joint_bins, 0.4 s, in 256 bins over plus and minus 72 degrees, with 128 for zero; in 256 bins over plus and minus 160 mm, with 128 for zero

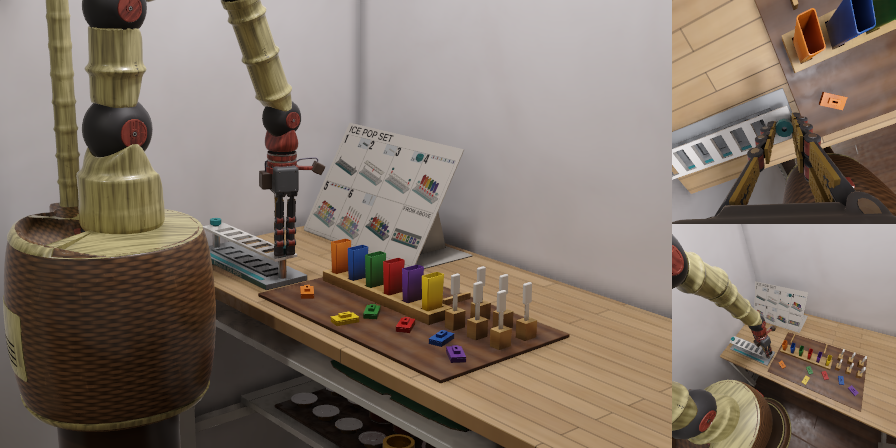R joints -17 2 45 112 1 22 -158, 404 114 93, -1 0 -100, -12 -99 0, 26. Torso joints 264. Base. Camera -406 -1923 767, 40 87 -28, 91 -42 0

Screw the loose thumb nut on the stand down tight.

128 128 128 128 128 128 174 30 128 128 128 128
